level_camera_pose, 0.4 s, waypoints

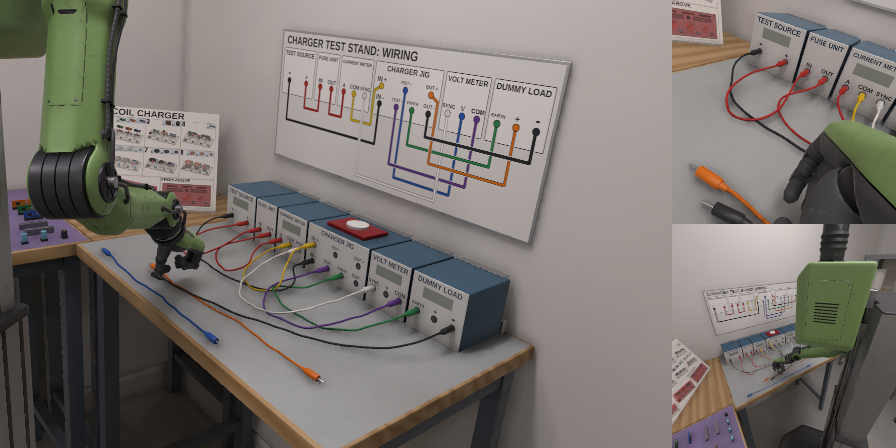R -288 507 1134, -25 95 21, 56 -3 83, 6, tips 18 32 106, 18 63 108, 6 43 74, -10 40 66. Base. Camera 536, 3 31 95, 99 -11 0
R428627533475595521556497583006t500500500i500500500m500500500r500500500 B500500500

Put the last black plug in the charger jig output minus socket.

R429635532475595521556497582007r500501499
